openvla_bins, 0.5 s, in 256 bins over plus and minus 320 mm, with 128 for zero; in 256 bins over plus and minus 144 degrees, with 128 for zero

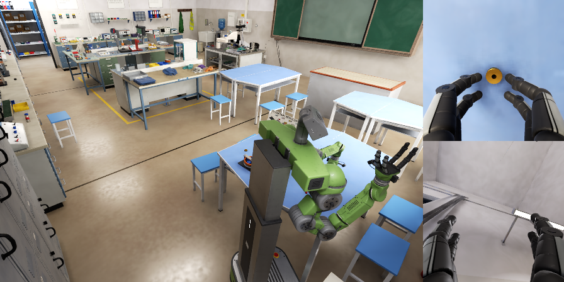R 771 44 981, -6 -80 -60, -96 22 -19, 126, tips 18 -74 147, 18 74 147, -18 74 147, -18 -74 147. L 961 265 1921, -1 86 51, -71 35 -61, 40, tips 19 28 147, 18 -28 147, -18 -28 147, -18 28 147. Base. Camera 1233, 0 -86 -51

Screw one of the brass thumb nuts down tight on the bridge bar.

128 128 128 128 128 128 255 128 128 128 128 128 128 128 128 128 128 128 128 128 130 129 128 128 128 78 128 127 128 128 129 128 128 129 128 128 127 128 128 128 128
